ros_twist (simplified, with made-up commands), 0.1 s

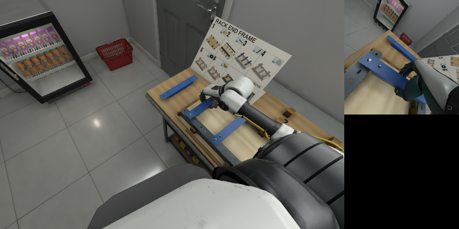R 393 -392 86, 1 -3 -100, 98 20 1, 30, tips 15 24 124, 24 69 125, 6 69 125, -10 42 57, -22 41 52. Base. Head -26 57. Camera 53 -36 709, 48 -23 -84, -44 -90 0

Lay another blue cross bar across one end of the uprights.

twist: {linear: {x: 0.001, y: -0.001, z: -0.009}, angular: {x: 0.00, y: 0.00, z: 0.00}}
gripper: {position: 0.015}
thumb: {thumb_x: 0.000, thumb_y: 0.000, thumb_z: 0.000}
index: {index_x: 0.000, index_y: 0.000, index_z: 0.000}
middle: {middle_x: 0.000, middle_y: 0.000, middle_z: 0.000}
ring: {ring_x: 0.000, ring_y: 0.000, ring_z: 0.000}
little: {little_x: 0.000, little_y: 0.000, little_z: 0.000}
cmd_vel: {linear: {x: 0.000, y: 0.000}, angular: {z: 0.00}}
head: {pan: 0.00, tilt: 0.00}
